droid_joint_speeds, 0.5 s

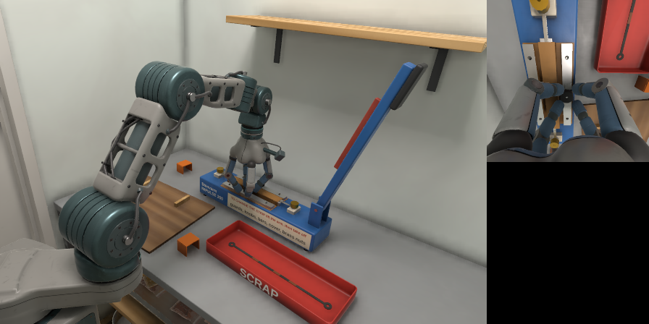R joints 42 -43 30 81 0 69 -131, 625 -106 97, 0 0 -100, -66 75 0, 28, tips 0 -23 156, 24 0 157, 0 24 157, -23 0 156. Torso joints 585. Base. Camera -69 -572 587, 74 51 -44, 60 -80 6

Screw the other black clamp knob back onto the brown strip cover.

[0.04, -0.06, 0.02, -0.06, 0.02, 0.05, -0.40, 0.81, 0.000, 0.005, -0.002, 0.002, 0.000, 0.000, 0.000, 0.000, 0.000, 0.007, 0.000, 0.000, 0.001, 0.000, 0.000, 0.000]
